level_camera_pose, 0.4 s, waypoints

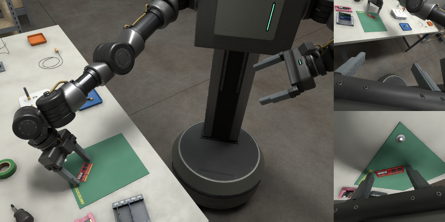R -261 690 498, 49 87 -8, 17 0 99, 76. L 257 445 603, -80 57 18, 6 -22 97, 110. Camera 708, 0 67 74, 100 0 0
R435673374549587492517500599076 L564611401420557518506478597110

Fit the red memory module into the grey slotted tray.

R435673374549587492516500599073
